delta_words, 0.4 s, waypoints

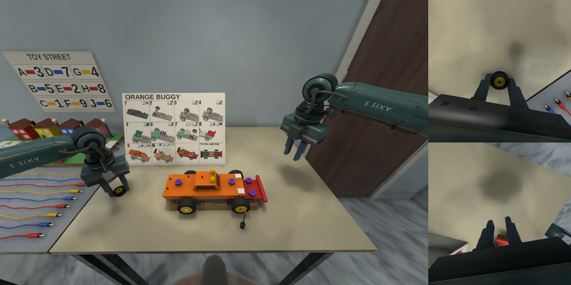R 257 299 364, 0 100 1, 52 1 -86, 25. L -331 418 312, 0 100 0, -85 0 -52, 36. Base. Head 0 35. Camera 433, 0 57 82, 100 0 0

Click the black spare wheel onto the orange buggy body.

R right 0 L right 35 up 46 near 2 ccw 5 close 9 E501500
